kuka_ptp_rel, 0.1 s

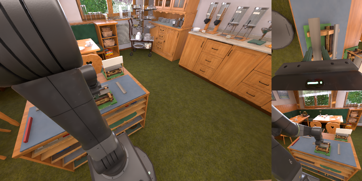R joints -2 9 113 -1 40 -87, 430 -52 925, 31 0 -95, 95 0 31, 31. Torso joints 357. Base. Camera -101 -44 1402, 61 -38 -70, -53 -85 0

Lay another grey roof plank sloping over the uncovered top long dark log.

PTP_REL {A1 1.11, A2 1.18, A3 0.70, A4 0.54, A5 -2.15, A6 -1.36}
GRIP(20.9)
